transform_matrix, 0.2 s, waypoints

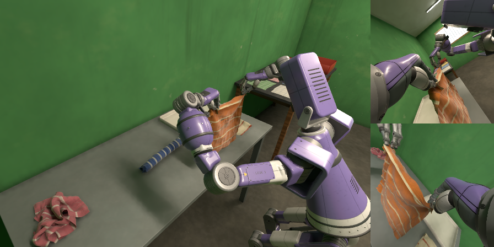R 456 -90 1207, 23 12 -96, 85 46 26, 0, tips 14 51 120, 21 56 126, 2 54 125, -12 49 122. L 455 185 1233, 1 -61 -79, -1 79 -61, 0, tips 12 -41 124, 21 -47 125, 4 -49 126, -13 -47 122. Base. Camera 18 922 1702, 53 -64 -56, -75 -66 5
right matrix: -0.473 0.849 0.234 0.456 0.881 0.457 0.121 -0.090 -0.004 0.264 -0.965 1.207; gripper: 0.000; thumb: 0.014 0.051 0.120; index: 0.021 0.056 0.126; middle: 0.002 0.054 0.125; ring: -0.012 0.049 0.122
left matrix: -1.000 -0.013 0.012 0.455 -0.018 0.790 -0.613 0.185 -0.002 -0.613 -0.790 1.233; gripper: 0.000; thumb: 0.012 -0.041 0.124; index: 0.021 -0.047 0.125; middle: 0.004 -0.049 0.126; ring: -0.013 -0.047 0.122
base: 0.000 0.000 0.000

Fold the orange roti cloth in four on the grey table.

right matrix: -0.472 0.850 0.234 0.456 0.882 0.456 0.121 -0.090 -0.004 0.263 -0.965 1.207; thumb: 0.019 0.069 0.109; index: 0.019 0.037 0.117; middle: 0.004 0.045 0.121
left matrix: -1.000 -0.012 0.011 0.455 -0.016 0.789 -0.614 0.185 -0.002 -0.614 -0.789 1.232; thumb: 0.019 -0.074 0.107; index: 0.018 -0.030 0.116; middle: 0.005 -0.039 0.120; ring: -0.013 -0.046 0.122
